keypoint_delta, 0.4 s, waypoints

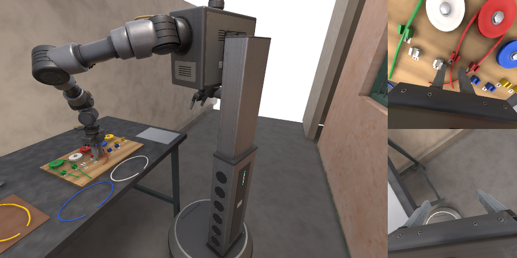R 26 416 1317, -30 91 30, 70 0 71, 110. L -488 518 806, 1 100 1, 17 -1 99, 29. Base. Camera 1353, 1 42 91, 100 -1 0

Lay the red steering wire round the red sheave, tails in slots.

R500500499 L452423498510501499490500495 B500500500
